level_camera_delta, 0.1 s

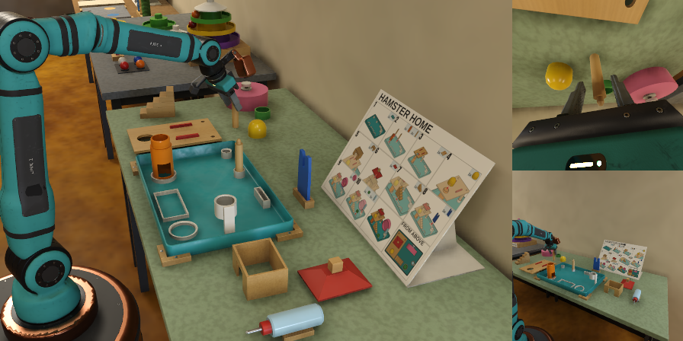R -78 654 1636, 36 88 30, -64 0 77, 47. Base. Camera 739, 0 48 88, 100 0 0

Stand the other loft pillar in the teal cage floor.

R508520506500500500500 B500500500
